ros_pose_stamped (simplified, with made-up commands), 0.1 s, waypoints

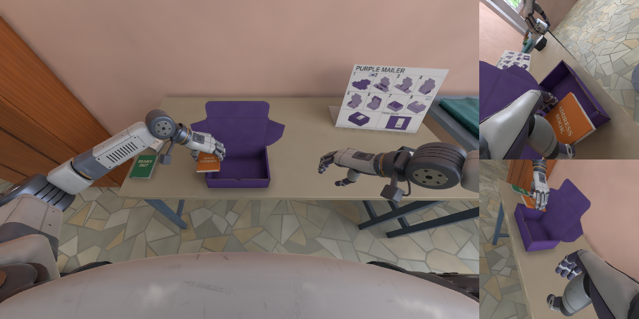R 377 -290 956, 6 6 -100, 76 64 8, 43, tips 15 18 124, 21 76 125, 4 76 126, -12 77 121, -27 78 109. L 492 122 895, 16 1 -99, -5 100 0, 80, tips 15 -1 124, 21 -96 125, 5 -96 125, -12 -96 121, -27 -88 110. Base. Head 0 54. Camera 123 0 1402, 58 0 -81, 0 -100 0
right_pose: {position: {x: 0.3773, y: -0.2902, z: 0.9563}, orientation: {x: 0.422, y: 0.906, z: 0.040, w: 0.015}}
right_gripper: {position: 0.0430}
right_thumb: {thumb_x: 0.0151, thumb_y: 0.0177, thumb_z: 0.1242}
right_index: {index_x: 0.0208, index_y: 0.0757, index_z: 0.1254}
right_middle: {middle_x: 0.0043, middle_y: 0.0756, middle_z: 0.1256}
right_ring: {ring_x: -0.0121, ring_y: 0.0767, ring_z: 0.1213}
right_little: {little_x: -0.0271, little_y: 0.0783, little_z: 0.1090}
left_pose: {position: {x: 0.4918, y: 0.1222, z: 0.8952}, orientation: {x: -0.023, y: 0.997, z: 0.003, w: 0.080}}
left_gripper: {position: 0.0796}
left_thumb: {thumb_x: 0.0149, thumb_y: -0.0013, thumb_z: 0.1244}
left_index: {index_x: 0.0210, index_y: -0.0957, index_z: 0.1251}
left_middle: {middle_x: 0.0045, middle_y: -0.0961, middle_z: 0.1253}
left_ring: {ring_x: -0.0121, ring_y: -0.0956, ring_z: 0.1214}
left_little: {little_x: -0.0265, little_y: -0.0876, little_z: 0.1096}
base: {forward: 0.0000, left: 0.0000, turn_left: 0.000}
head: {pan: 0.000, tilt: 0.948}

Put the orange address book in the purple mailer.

right_pose: {position: {x: 0.3772, y: -0.2902, z: 0.9562}, orientation: {x: 0.422, y: 0.905, z: 0.040, w: 0.015}}
right_gripper: {position: 0.0436}
right_thumb: {thumb_x: 0.0150, thumb_y: 0.0179, thumb_z: 0.1244}
right_index: {index_x: 0.0207, index_y: 0.0757, index_z: 0.1253}
right_middle: {middle_x: 0.0043, middle_y: 0.0758, middle_z: 0.1257}
right_ring: {ring_x: -0.0121, ring_y: 0.0768, ring_z: 0.1213}
right_little: {little_x: -0.0275, little_y: 0.0774, little_z: 0.1090}
left_pose: {position: {x: 0.4946, y: 0.0425, z: 0.8807}, orientation: {x: -0.033, y: 0.996, z: 0.002, w: 0.080}}
left_gripper: {position: 0.0654}
left_thumb: {thumb_x: 0.0149, thumb_y: -0.0265, thumb_z: 0.1234}
left_index: {index_x: 0.0206, index_y: -0.0813, index_z: 0.1261}
left_middle: {middle_x: 0.0038, middle_y: -0.0888, middle_z: 0.1253}
left_ring: {ring_x: -0.0127, ring_y: -0.0915, ring_z: 0.1223}
left_little: {little_x: -0.0275, little_y: -0.0913, little_z: 0.1086}
base: {forward: 0.0000, left: -0.0002, turn_left: -0.001}
head: {pan: -0.003, tilt: 0.947}
